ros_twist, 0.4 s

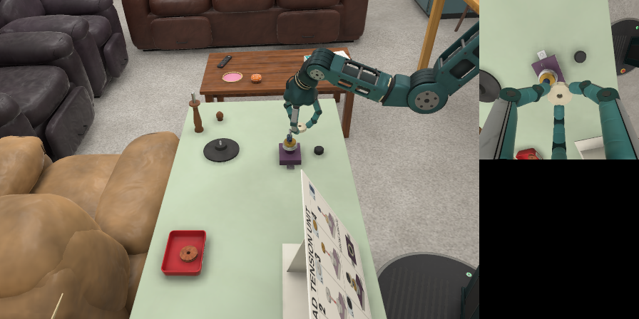R 579 8 132, 1 -1 -100, -86 50 -2, 36, tips 0 -25 152, 23 13 152, -23 13 152. Base. Camera 294 960 844, 36 -67 -65, -91 -41 -7

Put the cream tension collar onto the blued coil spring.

twist: {linear: {x: 0.064, y: 0.003, z: -0.004}, angular: {x: 0.03, y: 0.05, z: 0.04}}
gripper: {position: 0.021}
thumb: {thumb_x: 0.000, thumb_y: 0.000, thumb_z: 0.000}
index: {index_x: 0.000, index_y: 0.000, index_z: 0.000}
middle: {middle_x: 0.000, middle_y: 0.000, middle_z: 0.000}
cmd_vel: {linear: {x: 0.000, y: 0.000}, angular: {z: 0.000}}
